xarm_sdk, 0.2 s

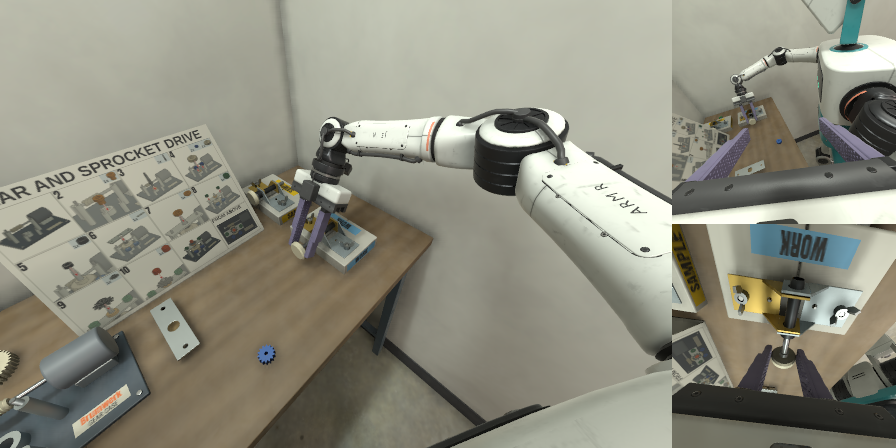R 543 -64 924, -25 42 -87, -87 -50 0, 45. L 223 280 1244, 22 -86 -45, -97 -24 -2, 128. Base. Head -17 43. Camera 149 -25 1362, 69 -22 -69, -30 -95 0
right.set_servo_cartesian([542.7, -63.5, 923.7, 179.8, 29.1, -60.1])
right.set_gripper_position(298)
left.set_servo_cartesian([223.0, 279.9, 1244.2, -178.0, -62.9, -78.1])
left.set_gripper_position(850)
base.move(0.0, 0.0, 0.0)
head.move(-17.3, 43.4)

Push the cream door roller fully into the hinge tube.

right.set_servo_cartesian([551.8, -78.9, 923.7, 179.7, 29.0, -60.2])
right.set_gripper_position(231)
left.set_servo_cartesian([223.2, 280.1, 1244.1, -178.0, -62.9, -78.1])
